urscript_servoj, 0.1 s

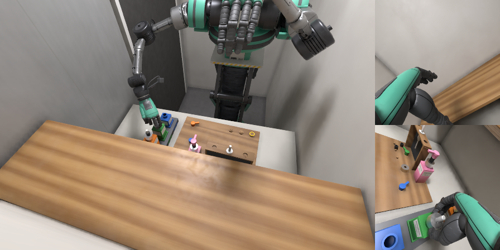R joints 37 71 -46 98 88 -49 -27, 481 -319 144, -1 -1 -100, 75 66 -1, 30, tips 15 24 125, 24 69 126, 6 69 125, -10 42 59, -22 41 54. L joints 96 8 -48 83 26 -96 46, 581 1 625, 50 0 -87, -87 0 -50, 96, tips 15 12 123, 21 -106 124, 4 -106 125, -13 -107 122, -28 -104 102. Torso joints 353. Base. Camera 980 46 855, -57 -23 -78, -28 96 -8
servoj([0.6374, 1.2344, -0.8097, 1.7039, 1.5441, -0.8522, -0.4700]) # right
rq_move(175) # right
set_thumb([0.015, 0.024, 0.125]) # right
set_index([0.024, 0.069, 0.126]) # right
set_middle([0.006, 0.069, 0.125]) # right
set_ring([-0.010, 0.042, 0.059]) # right
set_little([-0.022, 0.041, 0.054]) # right
servoj([1.6785, 0.1465, -0.8329, 1.4518, 0.4456, -1.6842, 0.7970]) # left
rq_move(0) # left
set_thumb([0.015, 0.012, 0.123]) # left
set_index([0.021, -0.106, 0.124]) # left
set_middle([0.004, -0.106, 0.125]) # left
set_ring([-0.013, -0.107, 0.122]) # left
set_little([-0.028, -0.104, 0.102]) # left
set_torso([0.353])
set_base([0.000, 0.000, 0.0000])

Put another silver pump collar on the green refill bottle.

servoj([0.6054, 1.2822, -0.8355, 1.8495, 1.1470, -0.7857, 0.1994]) # right
rq_move(217) # right
set_thumb([0.017, 0.031, 0.124]) # right
set_index([0.023, 0.065, 0.125]) # right
set_middle([0.006, 0.065, 0.124]) # right
set_ring([-0.010, 0.042, 0.058]) # right
set_little([-0.021, 0.041, 0.054]) # right
servoj([1.6793, 0.1452, -0.8336, 1.4500, 0.4450, -1.6838, 0.7969]) # left
set_base([0.000, 0.000, -0.0001])
